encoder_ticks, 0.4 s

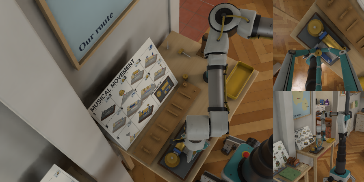R joints 90 -13 -113 112 81 -69 -160, 278 233 875, 0 0 -100, 29 -96 0, 21, tips 0 -17 198, 15 8 199, -14 9 199. Torso joints 428. Base. Camera 124 563 2134, 37 -29 -88, -77 -63 -12
3071,1905,758,3320,2964,1264,223,21,0,-17,198,15,8,199,-14,9,199,428,0,0,2048

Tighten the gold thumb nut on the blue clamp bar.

3042,1916,776,3317,2949,1232,732,6,0,-9,196,2,2,194,-2,1,194,428,0,0,2048
